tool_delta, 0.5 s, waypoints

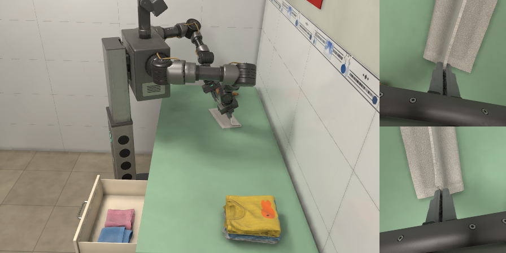R 268 977 1698, 22 90 37, 88 -35 31, 2. L 204 981 1920, 40 91 -8, -88 35 -32, 3. Base. Camera 1838, 2 53 85, 100 -3 0

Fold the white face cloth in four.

R493467525492494498498 L493528524507500502497 B500500500
